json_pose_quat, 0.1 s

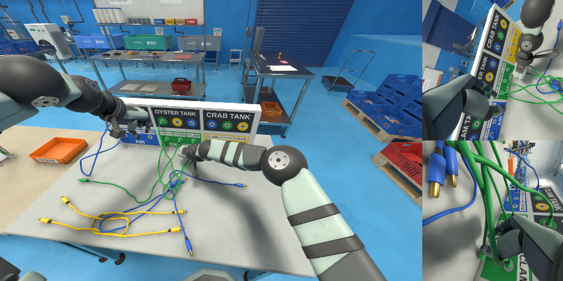R 596 178 841, 54 -9 -83, 21 98 4, 9, tips 12 24 104, 13 54 105, 5 37 62, -8 34 55. L 471 278 1079, 9 19 -98, -91 42 0, 11, tips 13 -23 104, 13 -56 105, 5 -36 62, -8 -34 55. Base. Head 7 41. Camera 138 13 1369, 74 9 -66, 12 -99 0
{"right": {"position": [0.596, 0.178, 0.841], "rotation": [0.288, 0.109, 0.951, -0.013], "gripper": 0.009, "thumb": [0.012, 0.024, 0.104], "index": [0.013, 0.054, 0.105], "middle": [0.005, 0.037, 0.062], "ring": [-0.008, 0.034, 0.055]}, "left": {"position": [0.471, 0.278, 1.079], "rotation": [0.092, -0.534, 0.839, 0.056], "gripper": 0.011, "thumb": [0.013, -0.023, 0.104], "index": [0.013, -0.056, 0.105], "middle": [0.005, -0.036, 0.062], "ring": [-0.008, -0.034, 0.055]}, "base": [0.000, 0.000, 0.000], "head": [0.116, 0.723]}

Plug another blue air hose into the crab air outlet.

{"right": {"position": [0.595, 0.175, 0.837], "rotation": [0.287, 0.109, 0.951, -0.013], "gripper": 0.010, "thumb": [0.013, 0.023, 0.105]}, "left": {"thumb": [0.012, -0.023, 0.104], "ring": [-0.008, -0.033, 0.055]}}
